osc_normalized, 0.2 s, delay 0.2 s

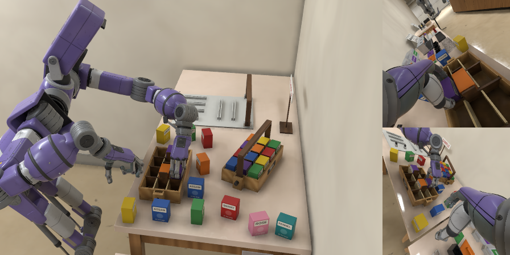R 340 -361 221, 0 0 -100, 92 39 0, 75, tips 15 2 124, 24 91 125, 7 92 125, -10 41 66. L 512 -149 77, -1 0 -100, 20 98 0, 52, tips 14 -13 124, 24 -79 125, 6 -80 125, -10 -43 56. Base. Camera 521 -1425 1064, 3 85 -53, 100 -4 0

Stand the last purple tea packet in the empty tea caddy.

[0.000, 0.000, 0.000, 0.000, 0.000, 0.000, -0.56, 0.000, 0.000, 0.000, 0.000, 0.000, 0.000, 0.000, 0.000, 0.000, 0.000, 0.000, 0.000, -0.002, -0.001, 0.010, 0.000, 0.000, 0.000, 0.23, 0.000, 0.000, 0.000, 0.000, 0.000, 0.000, 0.000, 0.000, 0.000, 0.000, 0.000, 0.000, 0.000, 0.000, 0.000]
